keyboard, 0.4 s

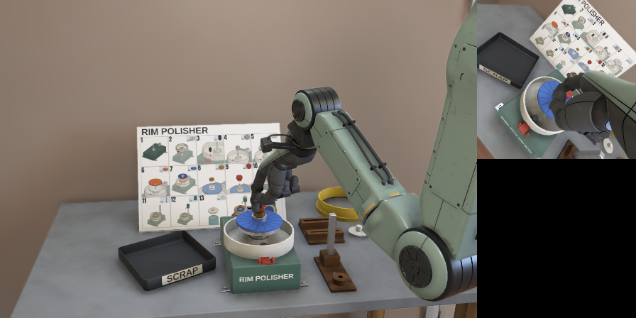R 86 470 983, 5 99 -12, -40 14 91, 0, tips 41 93 113, 40 126 147, 7 48 77, -14 45 71. Base. Camera 643, 0 34 94, 100 -1 0

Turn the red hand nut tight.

> d6 w19 index -1 5 -2
